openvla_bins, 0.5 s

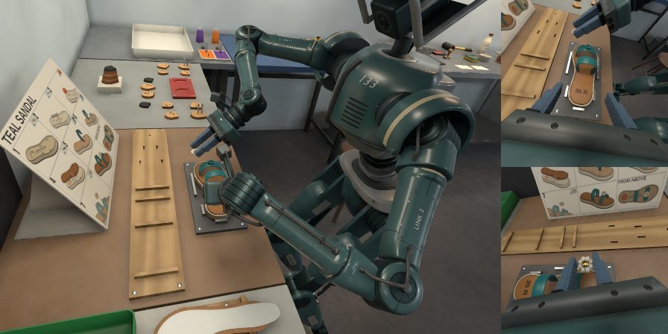R -153 -53 896, -78 62 6, -43 -60 68, 29. L -65 57 752, -25 5 97, 97 -2 25, 80. Base. Camera 1443, 14 -79 -60

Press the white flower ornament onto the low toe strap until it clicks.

141 139 119 128 127 127 0 128 128 128 128 128 128 186 128 128 128
